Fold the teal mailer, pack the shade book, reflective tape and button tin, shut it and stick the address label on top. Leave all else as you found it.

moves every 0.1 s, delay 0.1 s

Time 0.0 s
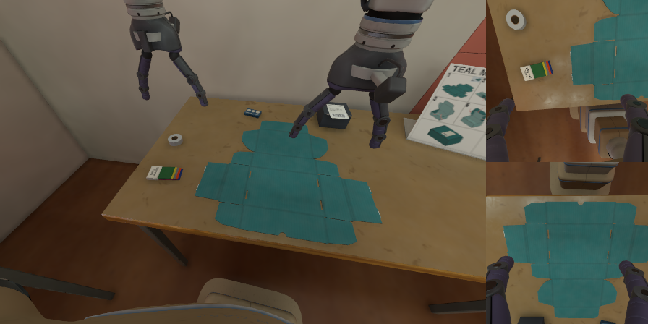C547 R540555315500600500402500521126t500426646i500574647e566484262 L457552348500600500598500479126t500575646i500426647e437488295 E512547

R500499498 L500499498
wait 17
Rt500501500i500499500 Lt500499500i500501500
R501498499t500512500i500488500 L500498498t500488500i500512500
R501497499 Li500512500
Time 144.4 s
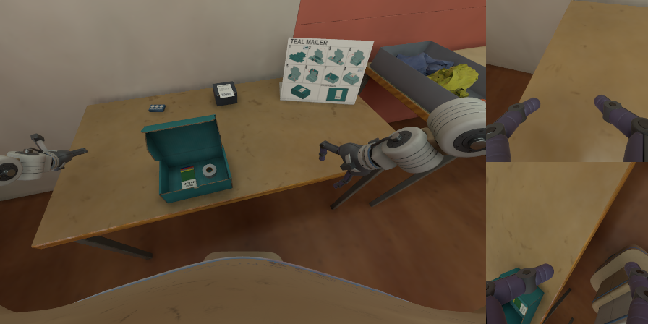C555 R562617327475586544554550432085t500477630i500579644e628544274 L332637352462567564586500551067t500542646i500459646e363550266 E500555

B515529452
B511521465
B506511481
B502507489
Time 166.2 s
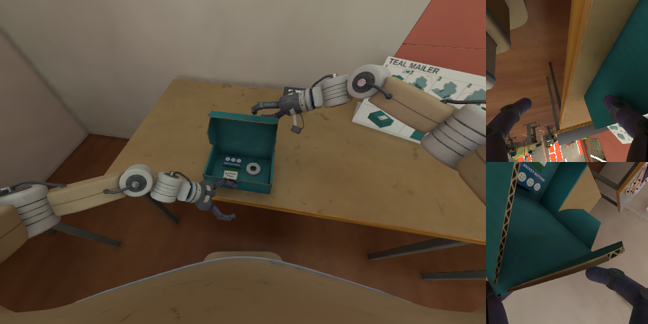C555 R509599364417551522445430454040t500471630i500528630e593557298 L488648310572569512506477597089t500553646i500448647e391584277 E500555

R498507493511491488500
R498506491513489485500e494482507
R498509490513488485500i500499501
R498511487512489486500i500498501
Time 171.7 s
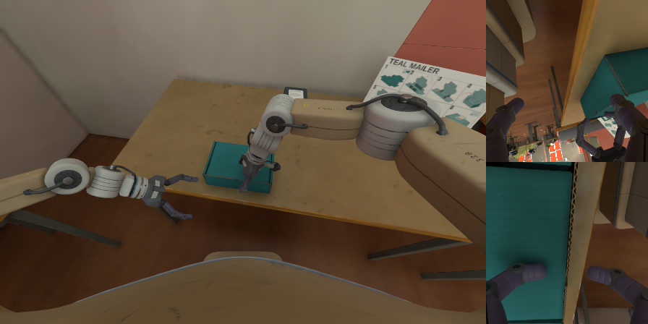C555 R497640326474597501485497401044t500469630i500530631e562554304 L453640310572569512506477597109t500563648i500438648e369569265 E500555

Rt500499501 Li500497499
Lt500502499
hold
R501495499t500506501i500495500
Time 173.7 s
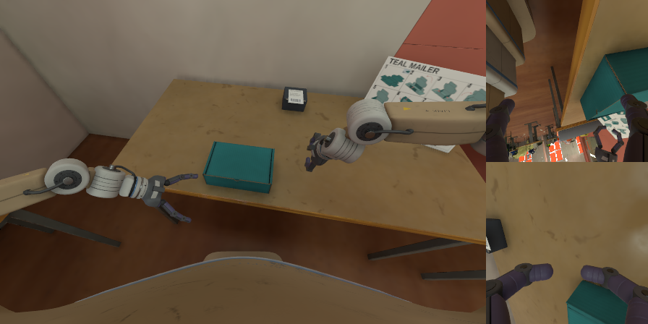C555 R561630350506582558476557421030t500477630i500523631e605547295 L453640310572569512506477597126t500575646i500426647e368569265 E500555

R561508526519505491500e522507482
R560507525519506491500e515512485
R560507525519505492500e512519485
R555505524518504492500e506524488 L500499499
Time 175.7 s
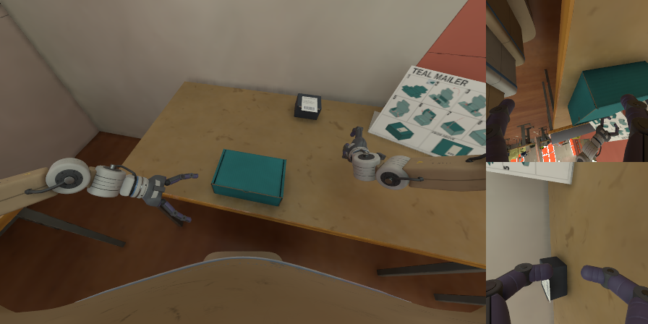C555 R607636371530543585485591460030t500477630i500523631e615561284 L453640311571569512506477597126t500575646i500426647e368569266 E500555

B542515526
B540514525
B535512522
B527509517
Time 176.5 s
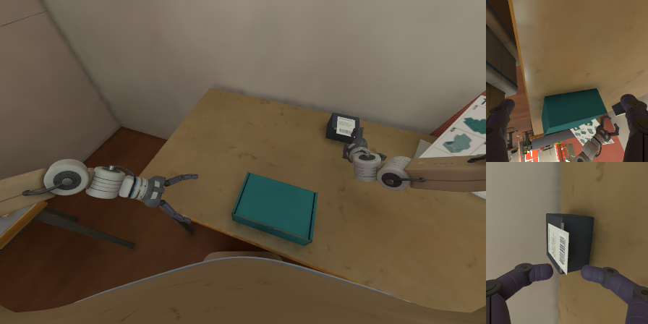C555 R607635370531543585485590460030t500477630i500523631e616560282 L453640310572569512506477597126t500575646i500426647e368568263 E500555

hold
hold
hold
hold
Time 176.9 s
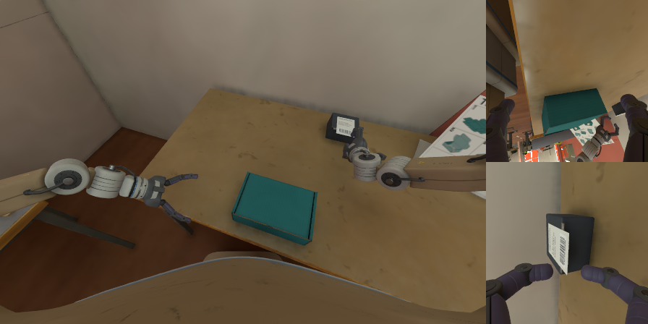C555 R607635371530542585485591460030t500477630i500523631e615560283 L453640310571569512506477597126t500575646i500426647e368569265 E500555

hold
R497497502500501500500 Lt500492500i500508500
R494496505500503500500 Lt500487500i500512500
R494496504 Lt500488500i500511500
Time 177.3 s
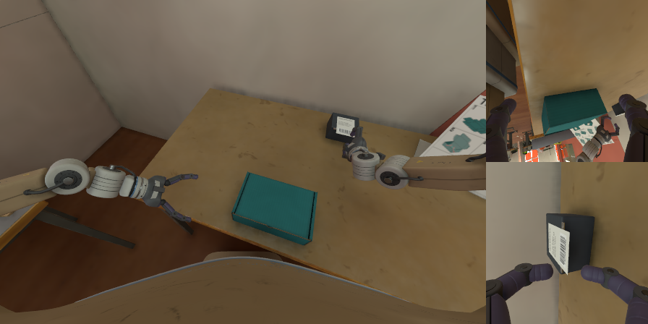C555 R606635371531543585485591460030t500477630i500523631e615560284 L453640310571569512506477597123t500570646i500431647e368569265 E500555

Lt500491500i500511500
Lt500494500i500511500
Lt500495500i500511500
Lt500495500i500511500
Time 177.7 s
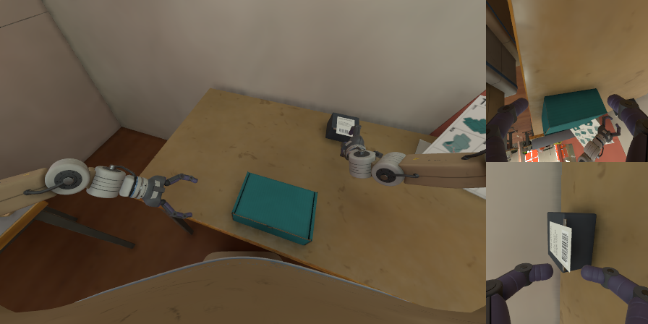C555 R605635372533543584484590460030t500477630i500523631e614561284 L453640310572569512506477597096t500558646i500445647e368569265 E500555

Lt500494500i500511497
R500499500 L499499500t500492500i500511493
Lt500492500i500512487
R500499500 Lt500492498i500512487
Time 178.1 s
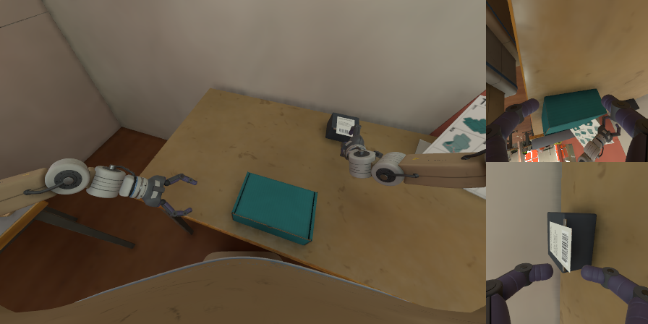C555 R605635372533543584484590460030t500477630i500523631e614561284 L453640311571569512506477597073t500550646i500460642e368569265 E500555

Lt500492494i500504493
R500498499 Lt500492492i500503496
Lt500491489i500502498
Lt500490492i500501499
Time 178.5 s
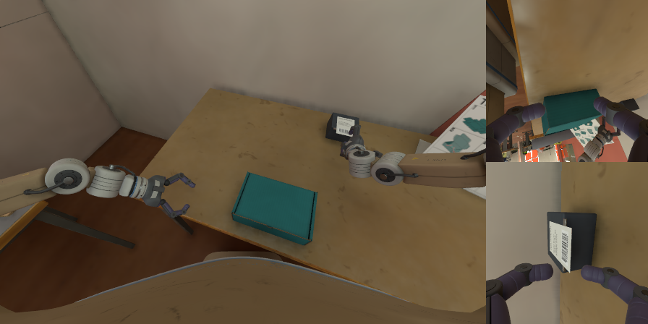C555 R605635372533543584484590460030t500477630i500523631e613561284 L453640311572569512506477597054t500539639i500468632e368569265 E500555

Lt500490499i500510496
Lt500504503i500501500
Lt500502498i500499500
R501500502 Lt500500494
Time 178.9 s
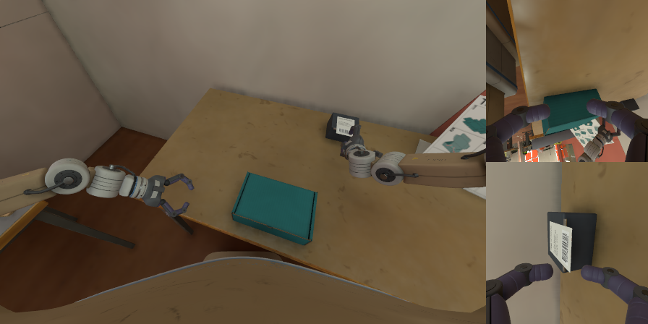C555 R605635373533543584484590460030t500477630i500523631e614561284 L453640311572569512506477597040t500531636i500474629e368569265 E500555

R505505511500499500500 Lt500495496i500504499
R507509519500498500500 Lt500491498i500515494
R508510521 Lt500499498i500499500
R508508520500499500500
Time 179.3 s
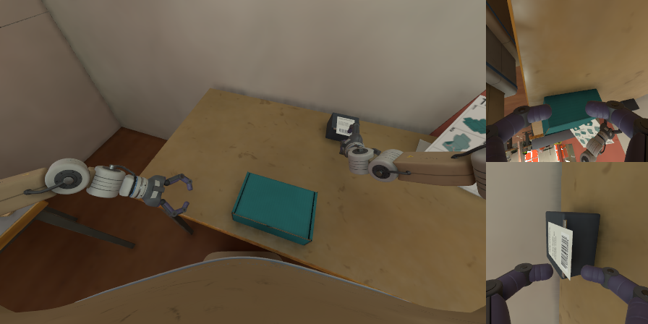C555 R608638378531542585485591460030t500477630i500523631e611563286 L453640311571569512506477597032t500527631i500479628e368569265 E500555

R507506517500499500500 Lt500504499
R505502515
R505501514
R504500512
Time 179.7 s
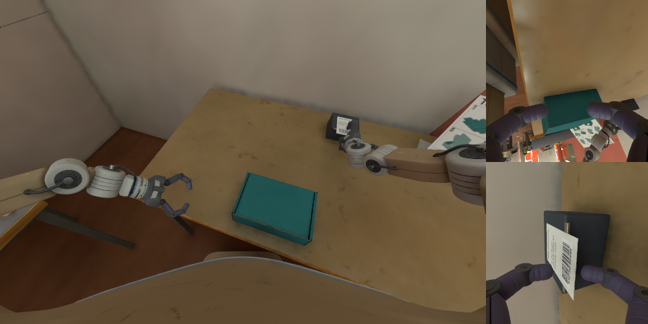C555 R610640386531542585485591460030t500477630i500523631e605567288 L453640311571569512506477597043t500530630i500471630e368569265 E500555

hold
R501498500
R501498498
hold
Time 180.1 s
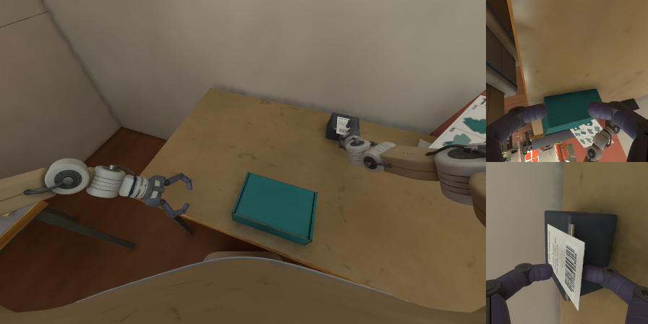C555 R611641388531543585485590460030t500477630i500523631e602569289 L453640311572569512506477597044t500531630i500471630e368569265 E500555

Rt500505500i500495500
hold
Ri500495500
Rt500503500i500495500
Ri500495500
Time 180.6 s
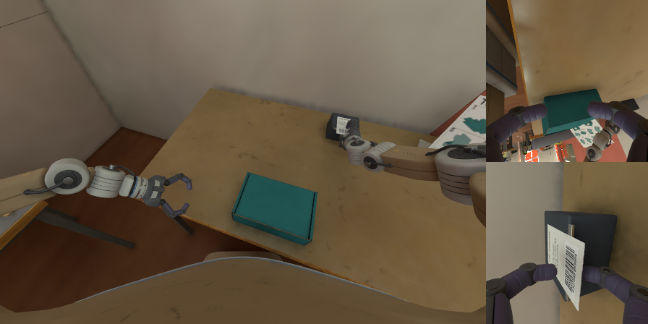C555 R611641388531543585485590460021t500481630i500519631e602569289 L453640311572569512506477597044t500531630i500471630e368569265 E500555

Rt500502500i500495500
Rt500503500i500495500
Rt500504500i500495500
Rt500504500i500495500
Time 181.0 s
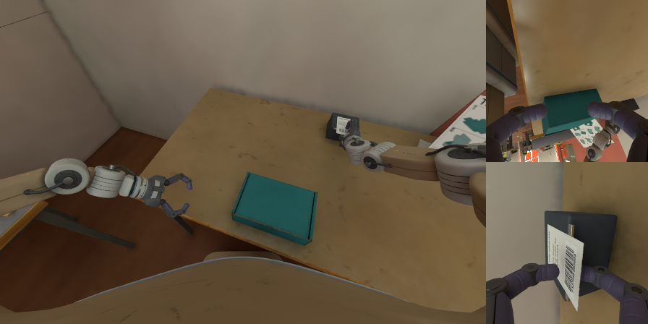C555 R611641388531543585485590460013t500484630i500513631e602569289 L453640311572569512506477597044t500531630i500471630e368569265 E500555

Rt500504500i500495500
Rt500504500i500500499
Rt500504500i500500499
Rt500504500
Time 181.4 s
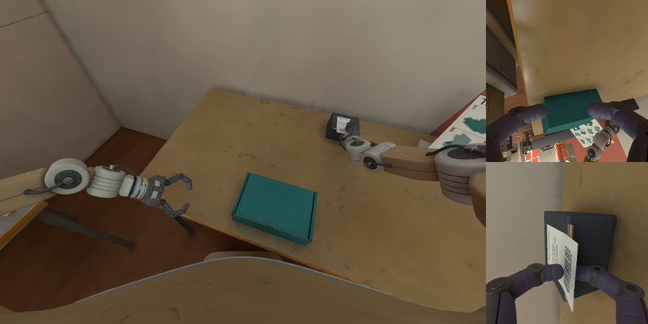C555 R611641388531543585485590460005t500488630i500510632e602569289 L453640311572569512506477597044t500531630i500471630e368569265 E500555

Rt500504500
Rt500502500
Rt500502497i500493496
Rt500508493i500483489
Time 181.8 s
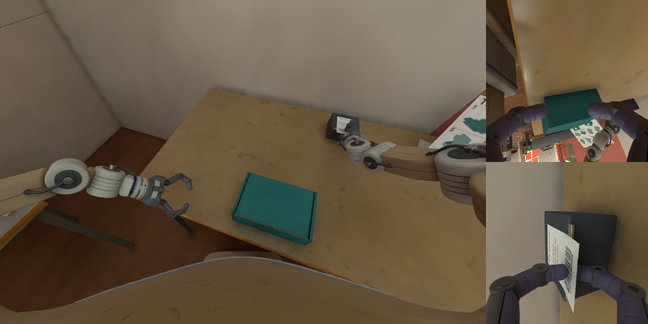C555 R611641388531543585485591460001t500493630i500511631e602569289 L453640311572569512506477597044t500531630i500471630e368569265 E500555

Rt500514488i500474479
Rt500516487i500472476
Ri500471476
Rt500516488
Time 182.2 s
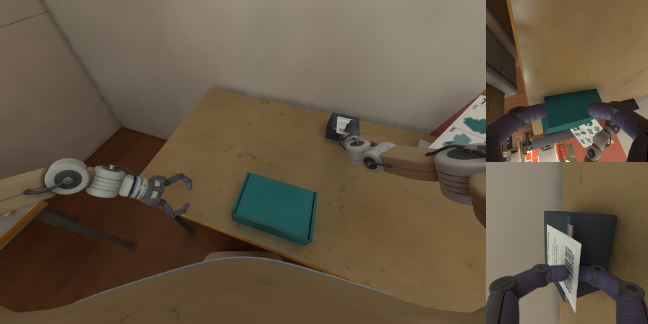C555 R611641388531543585485591460000t500494628i500510631e602569289 L453640310571569512506477597044t500531630i500471630e368568264 E500555

R499495498
hold
Ri500471475
hold
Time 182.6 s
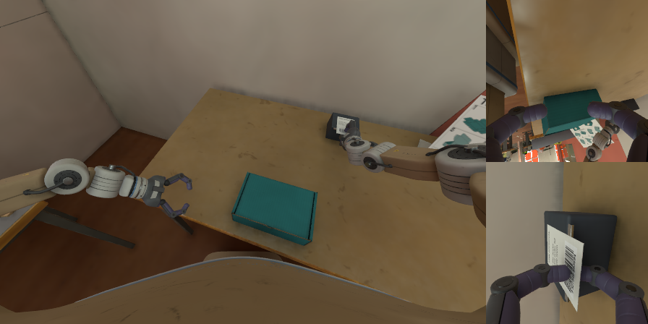C555 R611641388531542585486591460000t500496628i500510631e602569289 L453640310571569512506477597044t500531630i500471630e368568264 E500555

hold
R499496498
Re501507496
Re502512491
Re502515490
Re500515490
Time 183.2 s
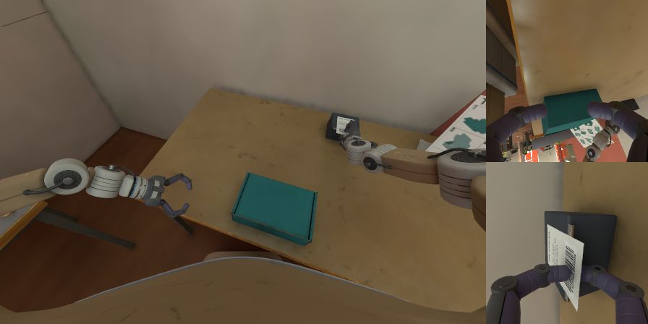C555 R611641388531543585485591460000t500496628i500510631e603571287 L453640310571569512506477597044t500531630i500471630e368568264 E500555

Re499515490
Re497515491
Rt500514489i500470474e496515491
Re494515492
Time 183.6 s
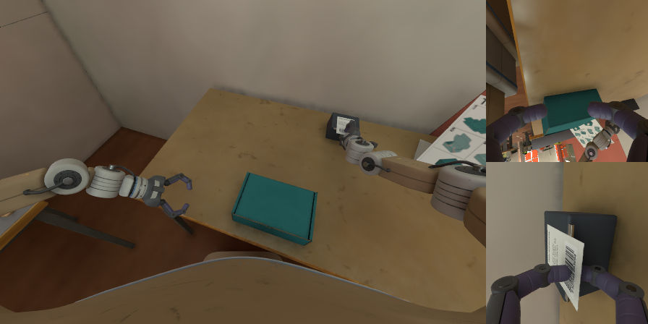C555 R611641388531543585486590460000t500496628i500510631e603577282 L453640310571569512506477597044t500531630i500471630e368568264 E500555

Re493514492
Re491514493
R499495498e493511494
R499491499e498504497
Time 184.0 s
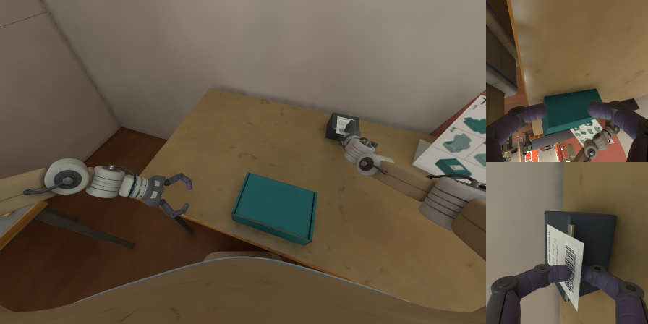C555 R611641388531543585486590460000t500496628i500510632e601584278 L453640310571569512506477597044t500531630i500471630e368568264 E500555

R500487500499500500500i500470472
R501484502496500502500
R501482503493500503500
R501480504491500503500t500512491i500469470
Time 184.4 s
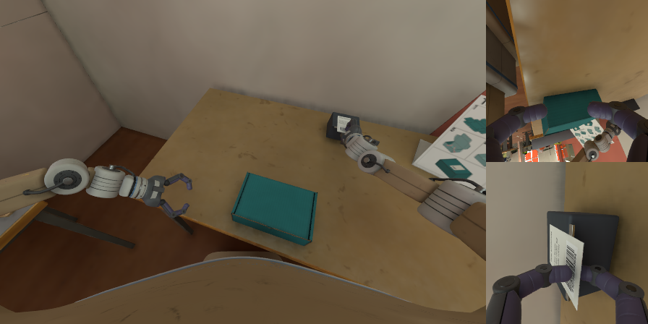C555 R611639388530544585485590459000t500497628i500511633e602584277 L453640310571569512506477597044t500531630i500471630e368568264 E500555

R500476504489500504500
R501474505488500504500
R502474506489500504500t500512488i500469472
R502476508489500504500
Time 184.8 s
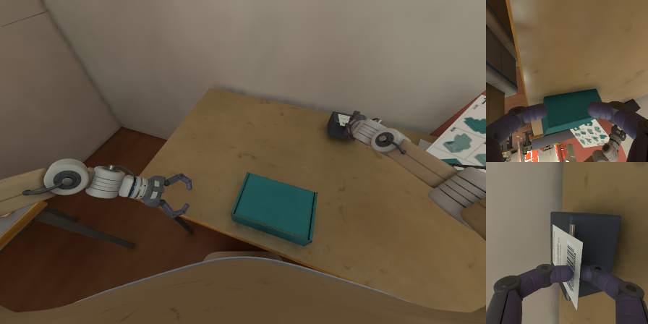C555 R612633391528558577481581445000t500498628i500511633e604577281 L452640310571569512506477597044t500531630i500471630e367568264 E500555

R502476508490500504500
R501475509490500504500t500511491i500468470
R501474508491500503500t500510492
R502469509494500502500
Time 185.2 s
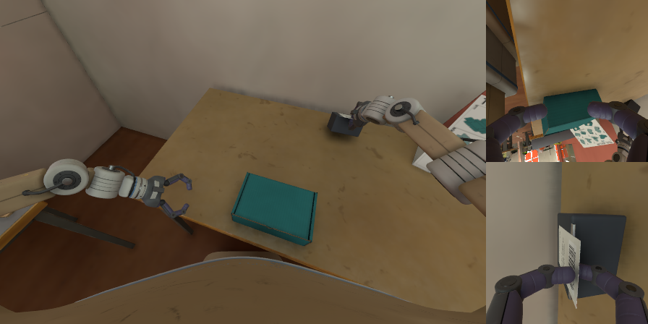C555 R614627395524569568477573435000t500500625i500512635e599568290 L452640310571569512506477597044t500531630i500471630e367568263 E500555

R501469507497500501500i500467467e472467523
R499472505499501501500i500466466e479478514
R497473505500500500500t500510490e486491508
R498479501499500500500t500513490i500461463e491505502
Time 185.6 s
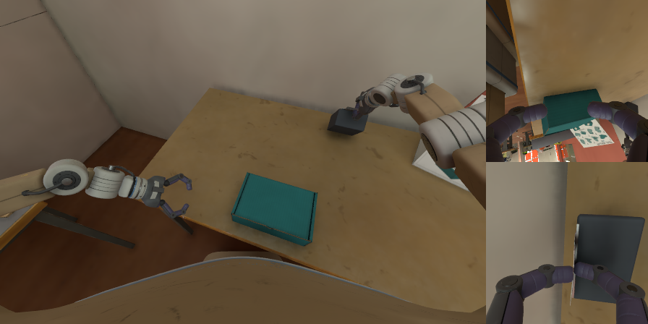C555 R616619399522576562475565429000t500501626i500515637e590556299 L452640310571569512506477597044t500531630i500471630e367568263 E500555

R500497492t500516488i500468473e490522498
R501508493498501500500e488502503
hold
hold
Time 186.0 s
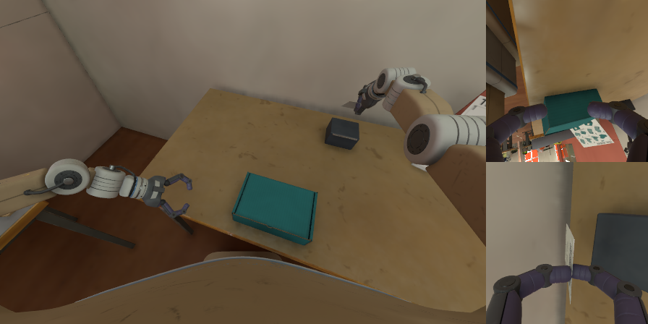C555 R616615401521577561474564428000t500498627i500509633e587558300 L453641310572569512506477597044t500531630i500471630e368569265 E500555

hold
hold
hold
R501492496503500500500t500514489i500472478e507527489
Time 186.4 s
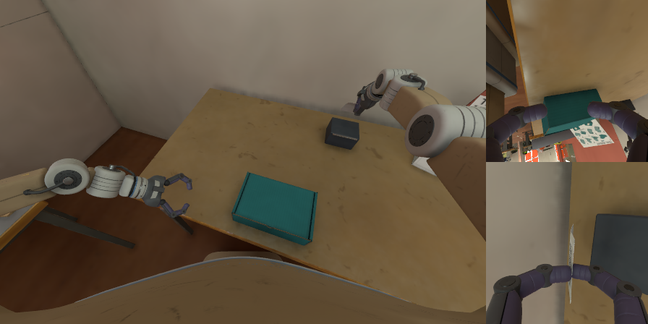C555 R616616401522577560474564428000t500498628i500509633e586556301 L453640310572569512506477597044t500531630i500471630e368569265 E500555

R500486493506500499500t500511492i500477484e513545480
R498485490507500498500t500509494i500480487e513540479
R497484491507500498500t500507495i500483490e510525484
R498490494t500507496i500485491e506510492
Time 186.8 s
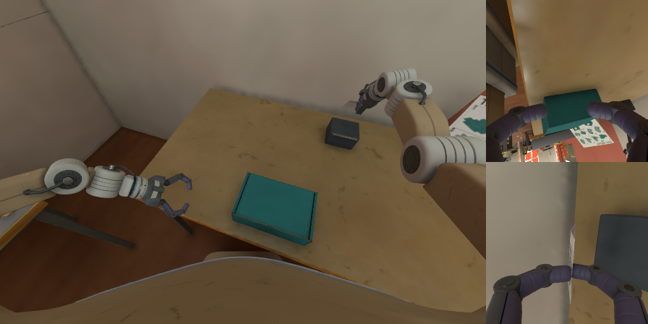C555 R616612400523573564475568431000t500498628i500509633e590570294 L453640310572569512506477597044t500531630i500471630e368568264 E500555

R499495497502499499500t500506496i500486492
Ri500487492
Ri500487493
Rt500505496i500488493
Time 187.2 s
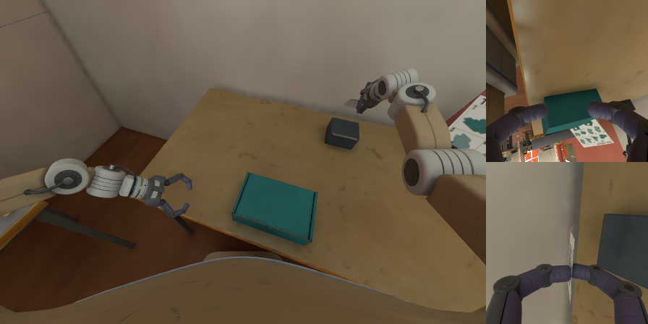C555 R615609399524569568477572435000t500498628i500510634e592573292 L453641310572569512506477597044t500531630i500471630e368569265 E500555

hold
Ri500489494
R501499498
hold
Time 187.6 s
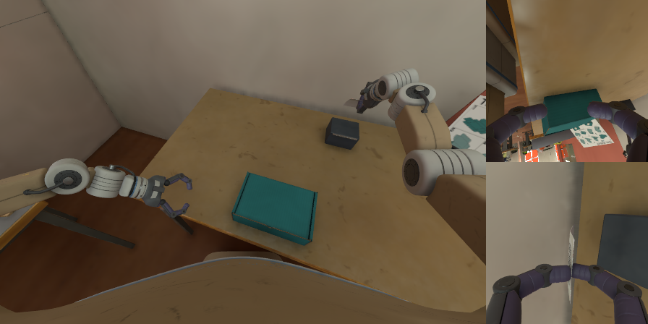C555 R615609399524569568477572435000t500497628i500509634e592573292 L453640310572569512506477597044t500531630i500471630e368569265 E500555

R500499498
hold
Ri500490495
R500498498 L502495507503503502500
L506487523508509507500
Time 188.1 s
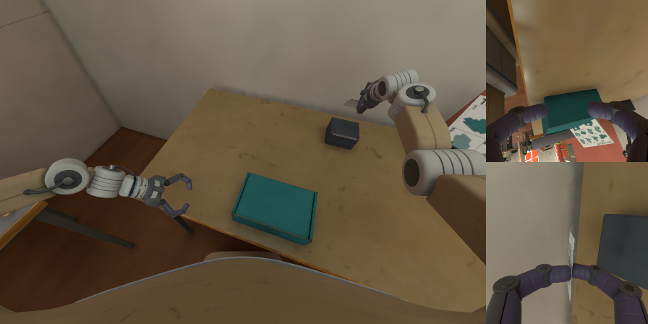C555 R615610399524569568477572435000t500497628i500510634e592573292 L453640310572569512506477597044t500531630i500471630e368569265 E500555

L511480540513514512500
L514474552516519516500
L515471557518521519500
L516470558519521519500
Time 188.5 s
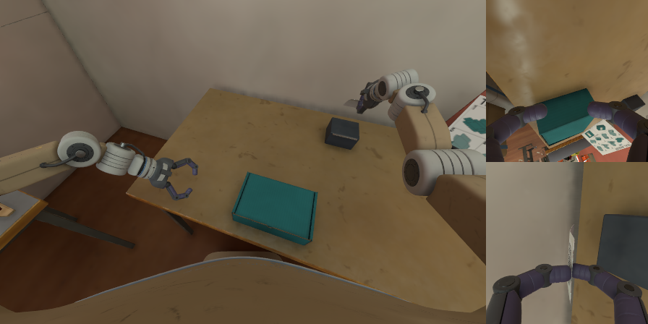C555 R615610399524569568477572435000t500497628i500510634e592573292 L456634325563576511528464589044t500531630i500471630e376566278 E500555

L515472553518520518500
L512476544516517515500
L508482532512512511500
L504491515506506506500
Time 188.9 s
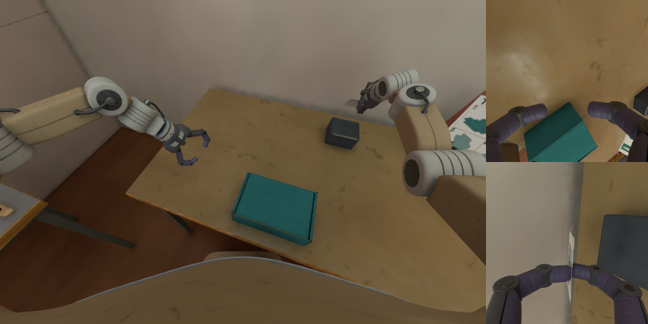C555 R615610399524569568477572435000t500497628i500510634e592574291 L462624347548587516560455566044t500531630i500471630e392555295 E500555

L500497503
hold
hold
hold
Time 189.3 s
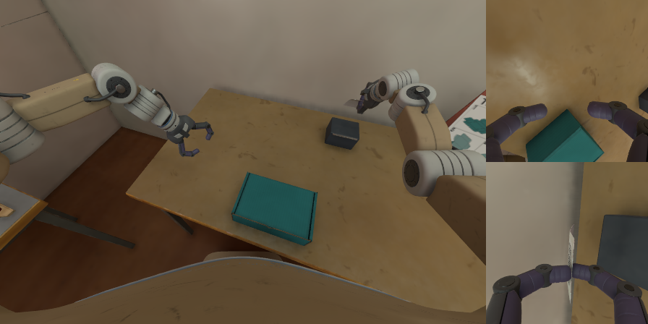C555 R615610399524569568477572435000t500497628i500510634e592574291 L463622351544588518566455560044t500531630i500471630e397552298 E500555

hold
B499501495
B497504486
B494508476
B491511465
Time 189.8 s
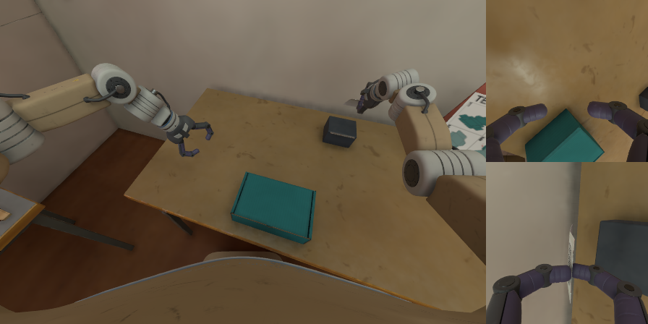C555 R615610399524569568477572435000t500497628i500510634e591573292 L462622351544588518566455561044t500531630i500471630e396552297 E500555

B489514455
B487517444
B485519436
B484521430
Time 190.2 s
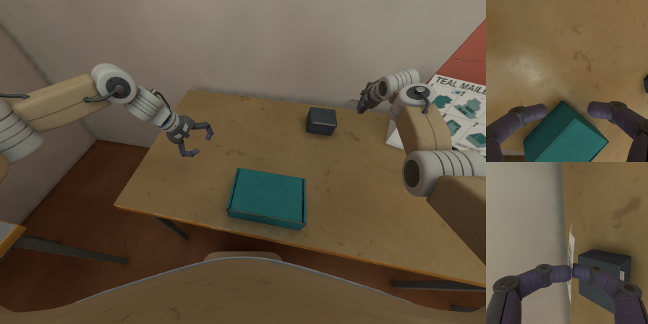C555 R615610399524569568477572435000t500497628i500510634e591574294 L463622351544588518566455560044t500531630i500471630e396552297 E500555

B482524423
B481525419
B480526417
B480526415
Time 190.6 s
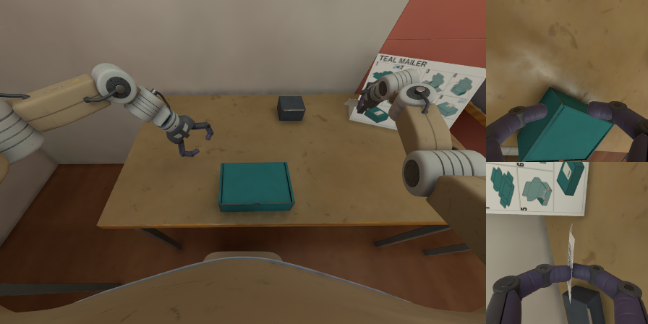C555 R615610399524569568477572435000t500497628i500510634e591574295 L463622351544588518566455560044t500531630i500471630e396552296 E500555

B481526415
B481525419
B482524422
B483522427
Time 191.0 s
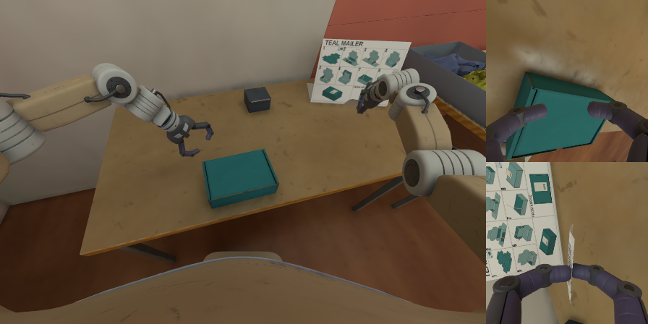C555 R615610399524569568477572435000t500497628i500510634e591573295 L462622351544588518566455561044t500531630i500471630e396552296 E500555

B485520435
B486518443
B488515451
B491512461
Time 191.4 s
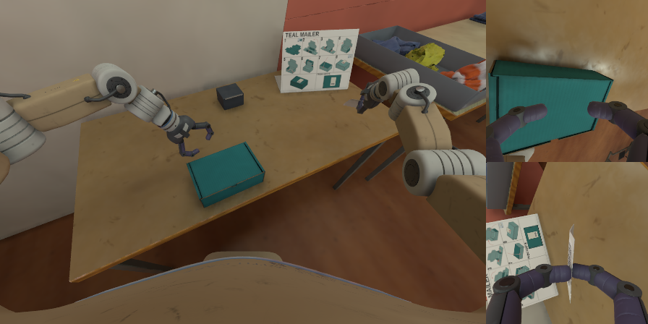C555 R615610399524569568477572435000t500497628i500510634e592573292 L463622351544588518566455561044t500531630i500471630e397552298 E500555

R500498498500501500500 B493509471
B496505484
hold
hold
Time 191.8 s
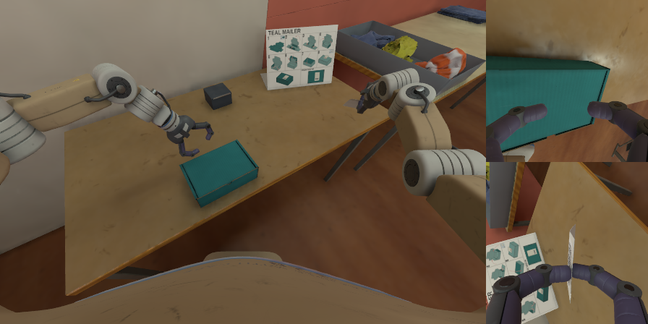C555 R615610399524569568476572435000t500497628i500510634e592573292 L463622352544588518566455560044t500531630i500471630e397552299 E500555

hold
hold
R499498497
hold
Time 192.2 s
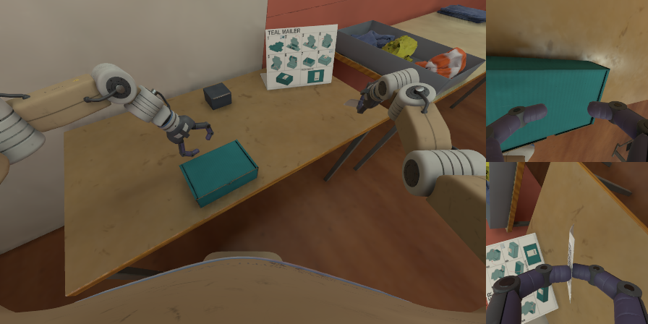C555 R615610399524569568476572435000t500497628i500510634e592573291 L463622351544588518566455560044t500531630i500471630e397552298 E500555

hold
R482499489501497500500e502512491
R464500480503493500500
R449502472504490500500
R444503470504489501500
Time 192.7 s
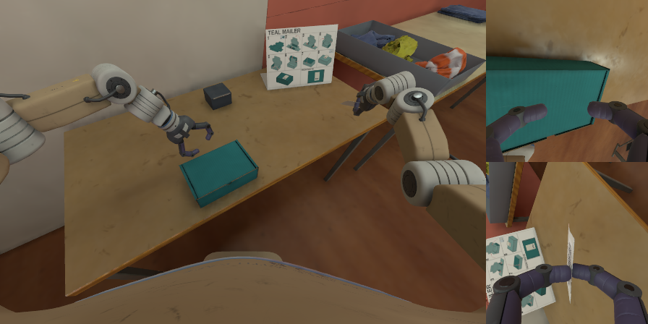C555 R611610396523569569478573435000t500497628i500510634e592580286 L463622351544588518566455561044t500531630i500471630e396552298 E500555

R440504469504489501500
R439503469504488501500e487528475
R440503470504488501500e487523476
R439504469504488501500e489520477
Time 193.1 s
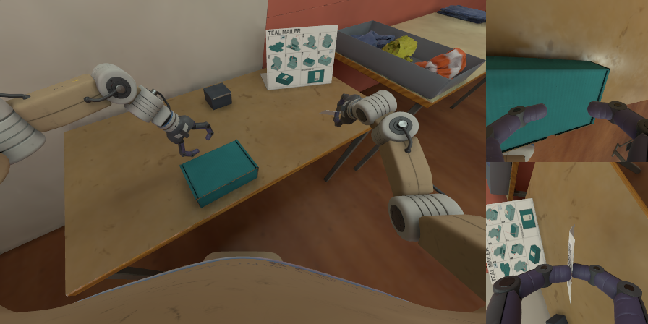C555 R585612384510564576489577437000t500498628i500510634e589593275 L463622351544588518566455560044t500531630i500471630e397552298 E500555

R439503469504488501500e493515479
R440503469504488500500e496512482
R439503469504488500500e499508485
R440504469504488501500e502505489
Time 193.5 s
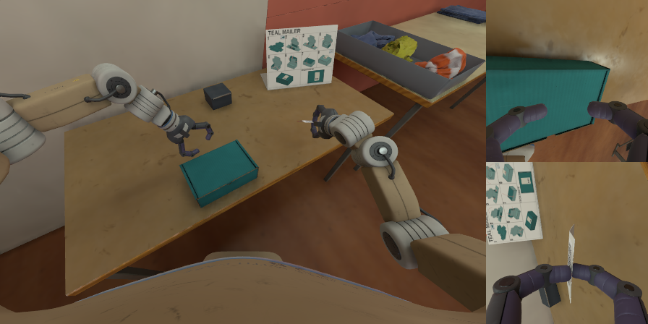C555 R560613372497560580498580440000t500498628i500510634e586600266 L463622351544588518566455561044t500531630i500471630e397552299 E500555

R441503470504489501500e502502494
R440503469504488501500e500501499
R439503469505488501500e496500503
R440503470505488501500e494497510
